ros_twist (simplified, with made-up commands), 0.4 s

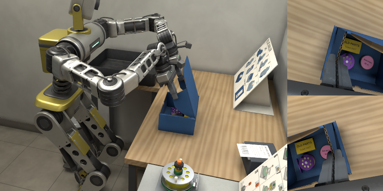R 497 -95 175, 43 -1 -90, -7 -100 -2, 2. L 497 92 174, 42 1 -91, 6 -100 2, 2. Base. Camera 625 -1218 775, -20 86 -47, 97 24 3

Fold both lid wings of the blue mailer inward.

right_twist: {linear: {x: -0.064, y: -0.009, z: -0.108}, angular: {x: -0.10, y: -1.00, z: 0.13}}
right_gripper: {position: 0.000}
left_twist: {linear: {x: -0.065, y: 0.009, z: -0.105}, angular: {x: 0.09, y: -1.00, z: -0.14}}
left_gripper: {position: 0.000}
cmd_vel: {linear: {x: 0.000, y: 0.000}, angular: {z: 0.000}}
